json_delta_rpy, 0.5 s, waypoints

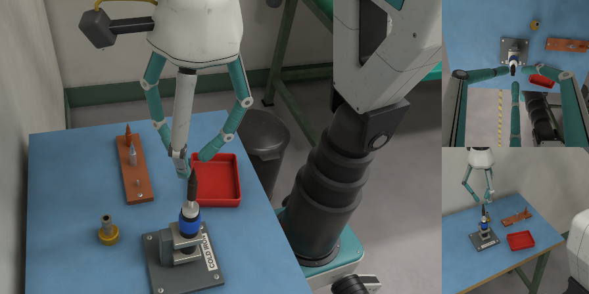R 435 162 231, 0 0 -100, -49 -87 0, 25, tips 0 -19 200, 16 9 200, -16 10 199. Camera 543 452 565, -32 -63 -71, -93 36 10

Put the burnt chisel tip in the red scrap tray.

{"arm": {"position": {"x": -6.6, "y": 4.2, "z": -45.3}, "rotation": {"roll": 0.1, "pitch": 0.1, "yaw": 1.1}, "thumb": {"thumb_x": 0.0, "thumb_y": -0.1, "thumb_z": 0.0}, "index": {"index_x": -0.5, "index_y": -0.1, "index_z": -0.1}, "middle": {"middle_x": 0.6, "middle_y": -0.2, "middle_z": -0.1}}}
